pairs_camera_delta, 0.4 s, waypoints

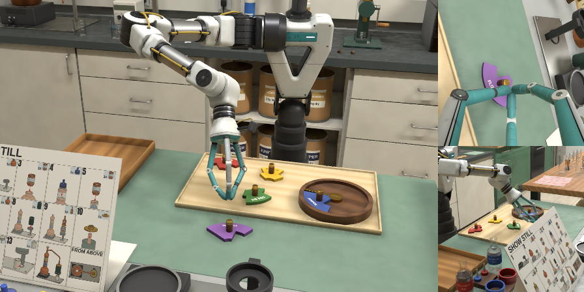R 24 126 1261, 5 97 -26, -83 -11 -55, 1, tips 0 -7 200, 7 4 200, -6 4 200. Camera 1516, 1 -90 -43

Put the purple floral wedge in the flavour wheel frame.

position x=+6 y=+23 z=-13 rotation rx=-1.2 ry=+7.8 rz=+4.2 grip=+33 thumb thumb_x=+0 thumb_y=-17 thumb_z=-1 index index_x=+14 index_y=+8 index_z=-1 middle middle_x=-15 middle_y=+8 middle_z=-1
